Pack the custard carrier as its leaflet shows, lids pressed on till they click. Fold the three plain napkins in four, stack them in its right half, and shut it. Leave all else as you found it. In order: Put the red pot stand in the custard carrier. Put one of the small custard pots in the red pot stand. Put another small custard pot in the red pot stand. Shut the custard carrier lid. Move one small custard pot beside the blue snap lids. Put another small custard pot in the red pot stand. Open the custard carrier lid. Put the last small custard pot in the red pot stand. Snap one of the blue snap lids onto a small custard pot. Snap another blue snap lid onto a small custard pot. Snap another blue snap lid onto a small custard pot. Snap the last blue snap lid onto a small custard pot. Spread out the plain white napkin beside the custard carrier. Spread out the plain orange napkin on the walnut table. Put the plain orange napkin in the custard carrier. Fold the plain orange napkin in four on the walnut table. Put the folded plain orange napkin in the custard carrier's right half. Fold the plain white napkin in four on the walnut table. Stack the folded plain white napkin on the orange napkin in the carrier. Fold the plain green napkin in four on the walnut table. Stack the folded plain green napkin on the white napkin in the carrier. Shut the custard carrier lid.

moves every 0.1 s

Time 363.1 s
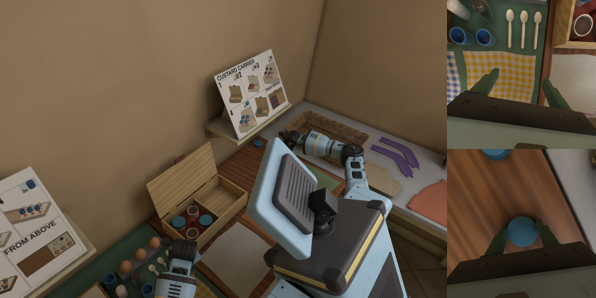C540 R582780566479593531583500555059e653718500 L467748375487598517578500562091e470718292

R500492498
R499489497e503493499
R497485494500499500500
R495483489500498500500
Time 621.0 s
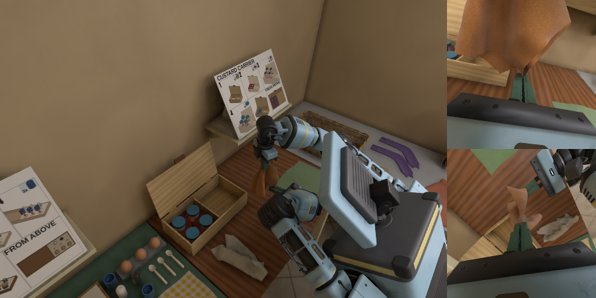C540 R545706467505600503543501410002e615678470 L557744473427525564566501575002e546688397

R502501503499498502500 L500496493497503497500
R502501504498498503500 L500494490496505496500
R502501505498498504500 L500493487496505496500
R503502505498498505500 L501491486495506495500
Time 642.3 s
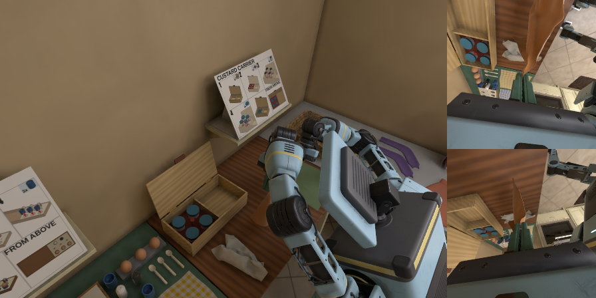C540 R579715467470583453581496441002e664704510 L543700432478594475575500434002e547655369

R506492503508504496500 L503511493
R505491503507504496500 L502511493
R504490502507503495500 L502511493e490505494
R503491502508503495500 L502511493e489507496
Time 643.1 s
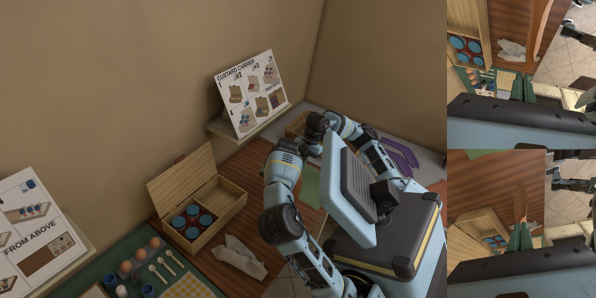C540 R583709469477594473575500434002e660693507 L545709426477594474575500434002e541658365

R500497500502501499500e501492498 L500503498
Re500497499
hold
hold
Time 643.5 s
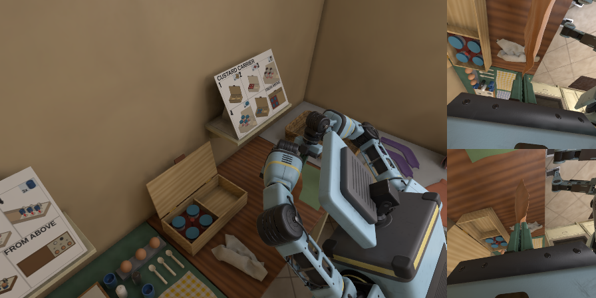C540 R583708469478594475575500434002e660691507 L545709426477594474575500434002e541658364

hold
hold
hold
hold
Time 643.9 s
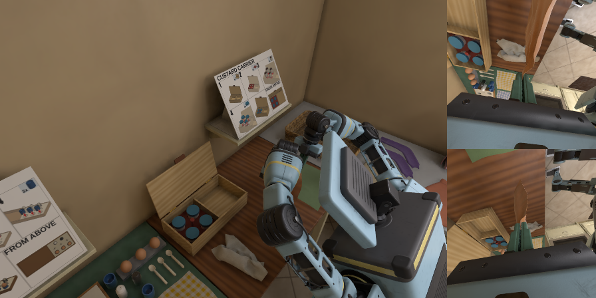C540 R583708469478594475575500434002e660691507 L545709426477594474575500434002e541658364

hold
hold
hold
hold
hold
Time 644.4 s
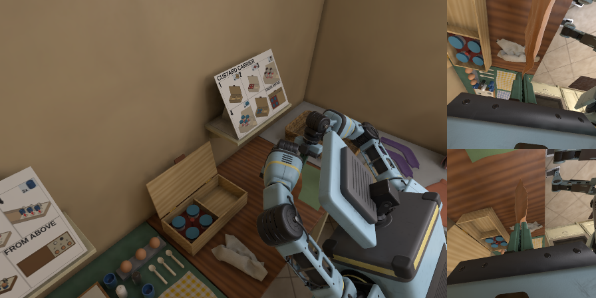C540 R583708469478594475575500434002e660691507 L545709426477594474575500434002e541658364

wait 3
R501501500 L500501500
R502502501 L500502499
R502503501 L499502498
R502503501 L499503498
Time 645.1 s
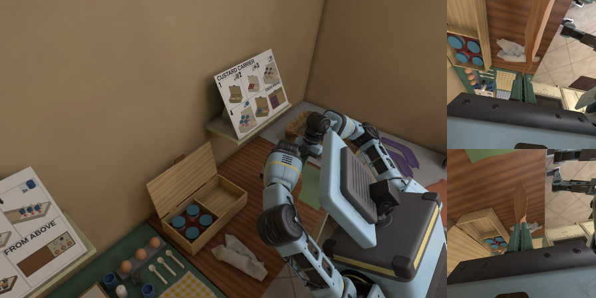C540 R583709469478594475575500434002e661692507 L545710425477594474575500434002e541658364

R502503502 L499503498
R502504502 L499503498
R502504501 L499503498
R502503501 L499503498
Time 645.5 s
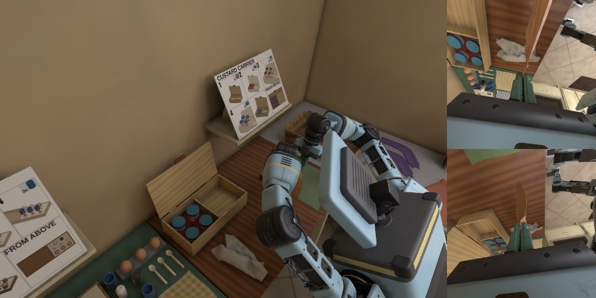C540 R584711470478594475575500434002e662693508 L544711425477594474575500434002e540659363

R501503501 L499503498
R501502501 L499502498
R501501501 L499501499
hold
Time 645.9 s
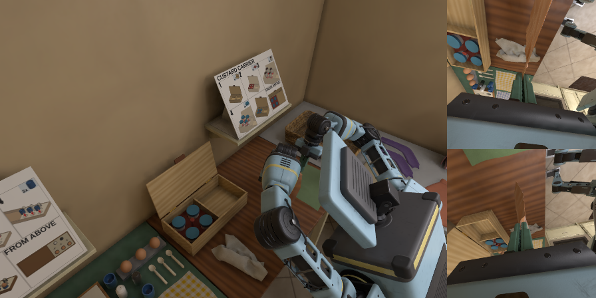C540 R584711470478594475575500434002e663693508 L544712424477594475575500434002e539659363

hold
hold
hold
hold
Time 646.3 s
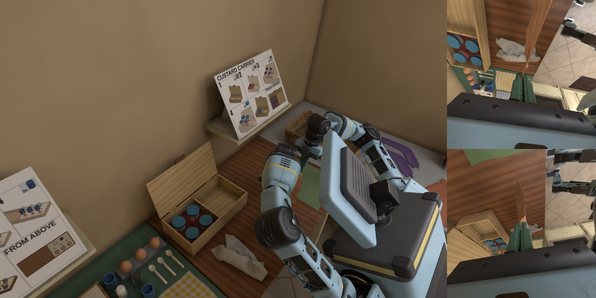C540 R585711470478594475575500434002e663693508 L544712424477594474575500434002e539659363

hold
hold
hold
hold
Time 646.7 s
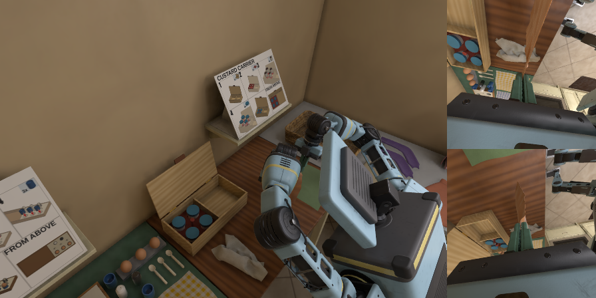C540 R585711470478594475575500434002e663693508 L544712424477594474575500434002e539659363

hold
hold
hold
R500503500 L500503500
R500507500 L500507500
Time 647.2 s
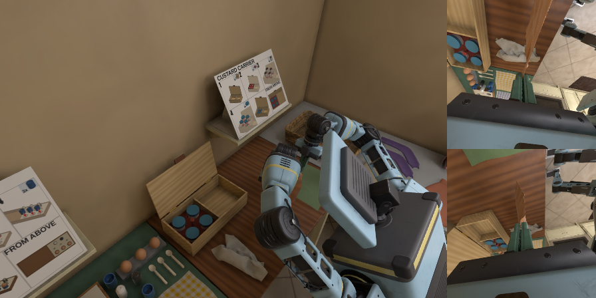C540 R585712470478594475575500434002e663694508 L544713424477594474575500434002e539659363

R499513501 L499513501
R498518502 L498517502
R495519505 L496519504e489515506
R493519507 L493519506
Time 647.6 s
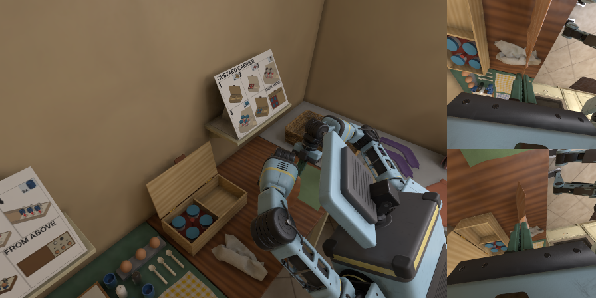C540 R583719471478594475575500434002e663697509 L543719425477594474575500434002e536663364

R490518509 L489519509
R488517510 L488518511
R488517511 L488517511500501500500
R488518511 L487517511
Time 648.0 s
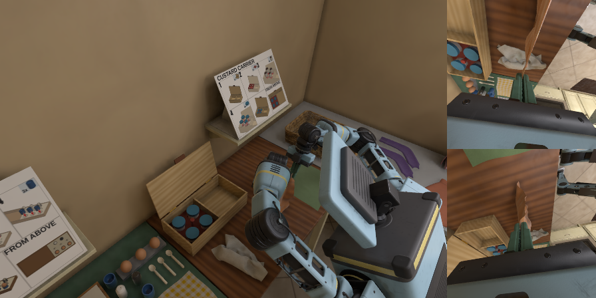C540 R578727475478594475575500434002e661701509 L538728429478594474575500434002e533669368

R488517511 L488517511
R488517511 L488517511
R488517511 L487517511
R488517511 L487517511e500509510
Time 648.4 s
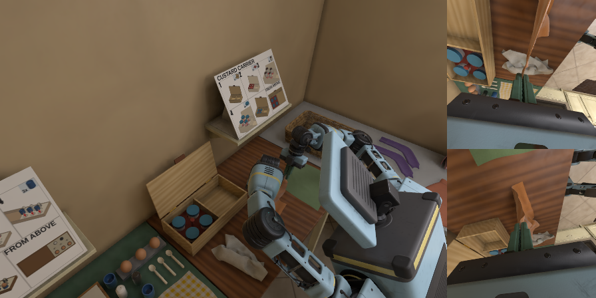C540 R574734480478594475575500434002e658705509 L533734434477594474575500434002e532675372

R487517511 L488517511
R487517512 L488517511
R488517511e495505499 L487517511
R488516511e493504498 L487517511
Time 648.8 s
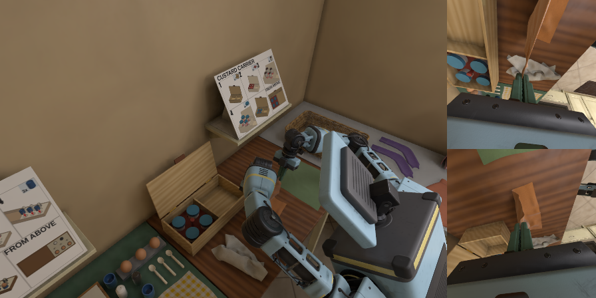C540 R567742485478594474575500434002e655708509 L527743439478594474575500434002e532680377

R488516511e492506498 L488517511
R488517511 L487517511
R488519511500500500500 L487519510
R487515511 L488515511
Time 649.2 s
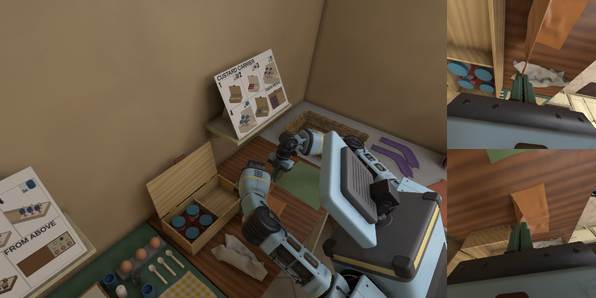C540 R562750490478594474575500434002e651711508 L521750444478594474575500434002e532686382

R489516511 L489516510
R490514510 L489514509
R493510507 L492510507
R495506504 L495506504
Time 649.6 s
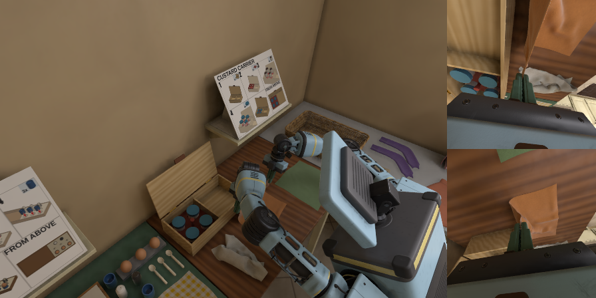C540 R557756494478594474575500434002e647714506 L517756448478594474575500434002e533691386

L498503502
hold
R500500501
hold
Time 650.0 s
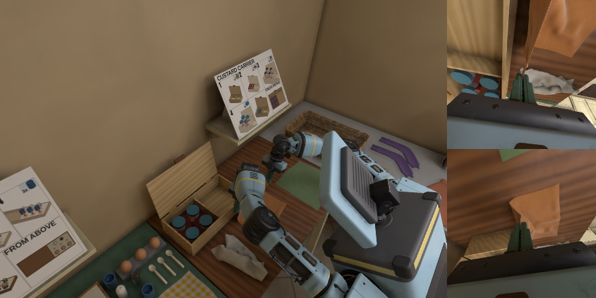C540 R557757495478594475575500434002e646715506 L516757448477594475575500434002e533692386

hold
hold
R502500499500500501500 L502501498500499501500
R504501498501499502500 L504501497501499502500
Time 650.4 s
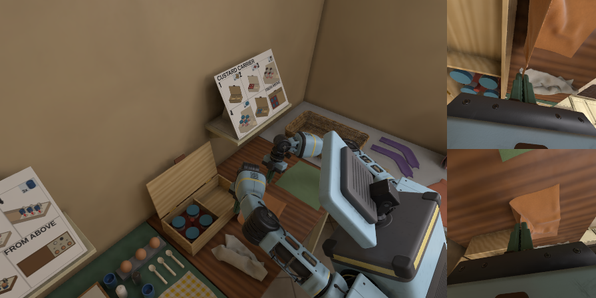C540 R557757494477594475575501434002e647715506 L517758448477594475575501434002e533692386

R506502496503499503500 L508502495502499503500e498491492
R508503495504499504500 L511503492503499504500e497488490
R510503494504499505500 L512503491504499504500
R510503493504498505500 L513503491505498504500
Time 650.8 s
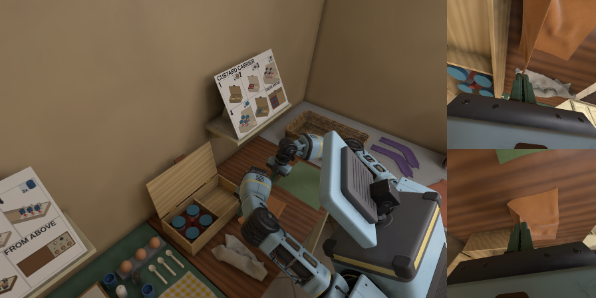C540 R560758492472594479576509435002e653715509 L521759445472594479576508435002e532687382

R510505493505498505500 L514505491505498505500
R510506493505498506500 L514506491505499506500
R510507493505499506500 L514507491505499506500
R510509494505499506500 L513508492506498506500
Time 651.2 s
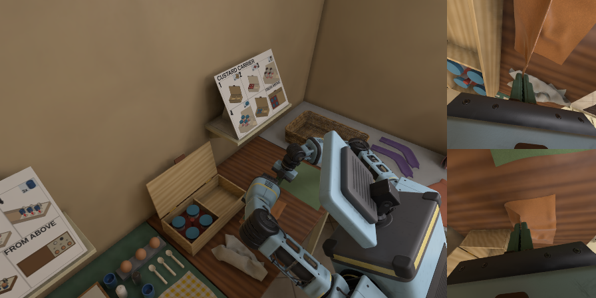C540 R565760489464592486576520438002e661717511 L527761441464592485576520438002e530684378

R510510494506498506500 L512510492506498506500e501493496
R510510493506498506500 L512510492506499505500e503493499
R509510494506499506500 L513510493506499505500
R508511494505499506500 L512512493507499505500
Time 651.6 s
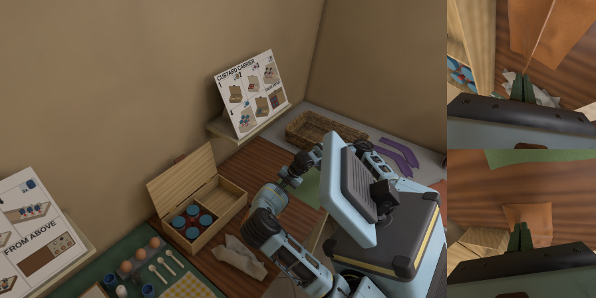C540 R569765486455589494575534443002e668720512 L534766437455589494575534443002e531681377

R508513494505498506500 L510513493507499504500e495506497
R508514495506498505500e512504501 L509513494507500503500e491513497
R507513495506499505500 L508513495507500503500e493511498
R506511496505499505500 L507511495507500503500
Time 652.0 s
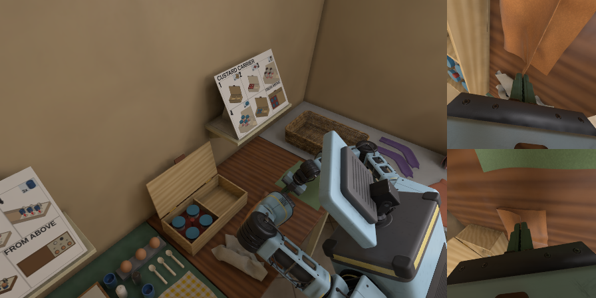C540 R572771484448586500573544448002e674722512 L537771435451587503574543447002e528685376

R505508497503499504500 L506509496505500502500
R503505498502499502500 L504505498503500502500
hold
R500501500 L500501500
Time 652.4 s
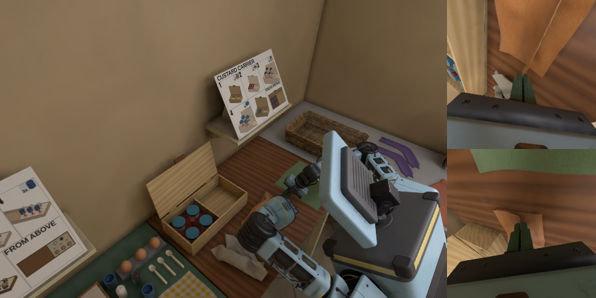C540 R574773484445584502572548450002e676724512 L539774434449586507572547450002e528686377

hold
hold
hold
L500500500501500500500
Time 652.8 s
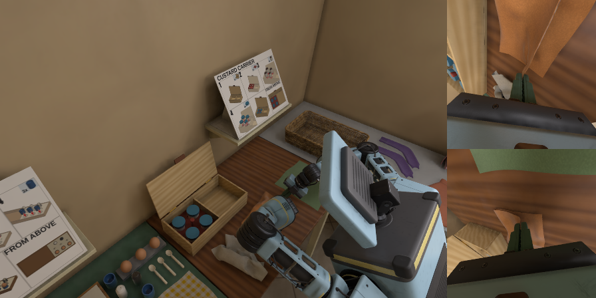C540 R574773484445584502572548450002e676724512 L539774434449586507572547450002e528686377

hold
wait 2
R500501500 L501501499
R501503499 L501503498
R502505498 L502505498501500499500
